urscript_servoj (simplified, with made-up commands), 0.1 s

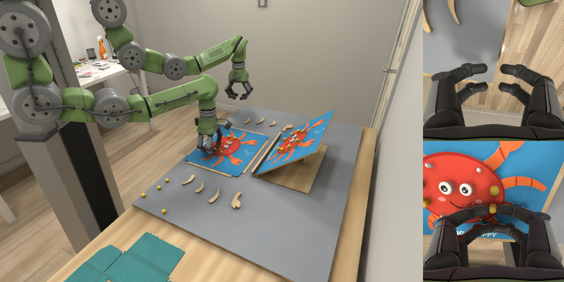R joints -37 -9 65 39 141 116 -76, 434 71 23, 0 0 -100, -27 -96 0, 9, tips 18 -13 131, 18 12 130, -18 6 130, -18 -6 130. L joints 31 14 40 51 132 133 88, 513 457 75, 1 0 -100, -98 21 -1, 19, tips 18 17 131, 18 -17 131, -18 -17 130, -18 17 130. Torso joints 748. Base. Camera 606 -741 580, -17 83 -53, 98 16 -6
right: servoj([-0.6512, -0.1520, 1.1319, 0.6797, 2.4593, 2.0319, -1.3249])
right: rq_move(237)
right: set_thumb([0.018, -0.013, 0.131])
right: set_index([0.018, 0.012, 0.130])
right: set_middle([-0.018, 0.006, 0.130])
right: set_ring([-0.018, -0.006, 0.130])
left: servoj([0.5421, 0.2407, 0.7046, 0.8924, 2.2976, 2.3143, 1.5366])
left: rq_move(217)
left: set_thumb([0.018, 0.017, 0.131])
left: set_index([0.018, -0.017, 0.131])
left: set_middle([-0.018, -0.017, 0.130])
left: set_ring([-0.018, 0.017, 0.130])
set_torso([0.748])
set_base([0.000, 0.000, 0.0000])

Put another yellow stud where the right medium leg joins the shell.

right: rq_move(233)
right: set_thumb([0.018, -0.015, 0.131])
right: set_index([0.018, 0.013, 0.130])
right: set_middle([-0.018, 0.008, 0.130])
right: set_ring([-0.018, -0.008, 0.130])
left: set_index([0.018, -0.017, 0.130])
left: set_middle([-0.018, -0.018, 0.130])
left: set_ring([-0.018, 0.016, 0.130])
